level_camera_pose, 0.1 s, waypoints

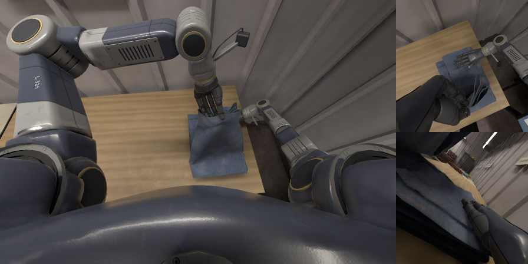R 162 729 367, -36 93 -2, -93 -36 -6, 30, tips 56 104 74, 26 144 96, 3 154 101, -18 145 97, -40 123 85. L 74 373 229, 38 69 -61, 9 -69 -72, 2, tips 15 -33 126, 21 -51 126, 4 -50 127, -13 -48 122, -27 -48 109. Base. Head 0 66. Camera 1565, 0 91 41, 100 0 0
R541682342464593498407464494030t500500500i500500500m500500500r500500500l500500500 L518593307538569439509431428002t500500500i500500500m500500500r500500500l500500500 B500500500 E500500

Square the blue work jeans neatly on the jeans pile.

R541683340466594497406466493027i503498503m502497503r501499501l500499501 L518593307538569439509431428000t502479493i499511495m500508496r500501500 E498496
